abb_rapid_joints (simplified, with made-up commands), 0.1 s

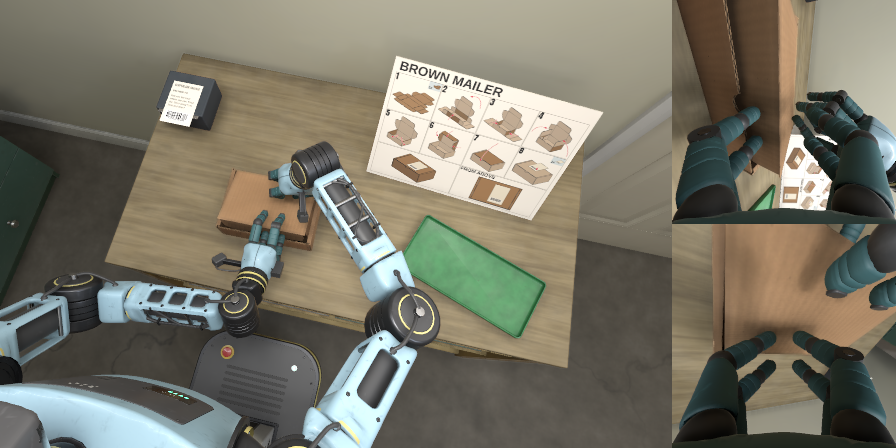R joints 59 27 -68 77 73 -72 -65, 551 -68 929, 9 34 -93, -33 90 30, 16, tips 19 -15 131, 19 17 131, -19 17 131, -19 -17 131. L joints 29 6 -81 98 -32 -89 -98, 450 -59 936, 88 3 -48, 48 1 88, 48, tips 19 31 131, 19 -33 131, -19 -33 131, -19 31 131. Torso joints 784. Base. Camera 238 -248 1840, 27 6 -96, 22 -97 0
T_ROB_R: MoveAbsJ [58.9,27.4,-67.9,77.3,73.0,-72.0,-65.5], v10, fine, tool0;
T_ROB_R: g_MoveTo 16.2;
T_ROB_R: Set_thumb [18.6,-15.5,130.7];
T_ROB_R: Set_index [18.6,16.9,131.0];
T_ROB_R: Set_middle [-18.6,17.2,131.0];
T_ROB_R: Set_ring [-18.6,-17.1,131.2];
T_ROB_L: MoveAbsJ [28.9,6.0,-81.4,98.3,-31.7,-89.1,-97.7], v10, fine, tool0;
T_ROB_L: g_MoveTo 47.7;
T_ROB_L: Set_thumb [18.7,31.1,130.8];
T_ROB_L: Set_index [18.6,-32.8,131.5];
T_ROB_L: Set_middle [-18.6,-33.1,131.5];
T_ROB_L: Set_ring [-18.6,30.9,130.9];
Set_torso [784.2];
Set_base [0.0,0.0,0.0];

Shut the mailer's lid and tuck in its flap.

T_ROB_R: MoveAbsJ [58.0,27.5,-68.2,77.4,72.6,-71.2,-65.2], v40, fine, tool0;
T_ROB_R: g_MoveTo 19.0;
T_ROB_R: Set_thumb [20.4,-18.9,131.8];
T_ROB_R: Set_index [18.6,17.6,131.5];
T_ROB_R: Set_middle [-18.6,17.2,130.9];
T_ROB_R: Set_ring [-18.6,-17.2,131.3];
T_ROB_L: MoveAbsJ [26.9,6.5,-83.8,102.1,-34.4,-92.8,-97.5], v200, fine, tool0;
T_ROB_L: g_MoveTo 42.1;
T_ROB_L: Set_thumb [18.7,28.6,130.7];
T_ROB_L: Set_index [18.6,-27.1,130.4];
T_ROB_L: Set_middle [-18.6,-28.3,130.9];
T_ROB_L: Set_ring [-18.6,28.6,130.9];
Set_base [0.1,0.0,0.0];
